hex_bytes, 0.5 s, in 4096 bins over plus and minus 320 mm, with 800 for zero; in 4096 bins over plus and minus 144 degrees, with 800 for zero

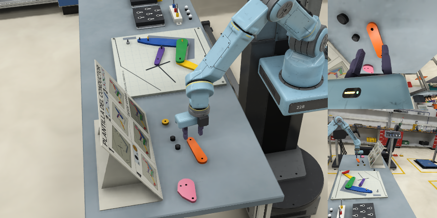R 70 1000 1084, -1 100 -1, 94 1 34, 42. Base. Camera 1061, -3 64 77, 100 5 0

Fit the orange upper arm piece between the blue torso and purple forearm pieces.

7E47FF8277FB7FC7F96A1800800800
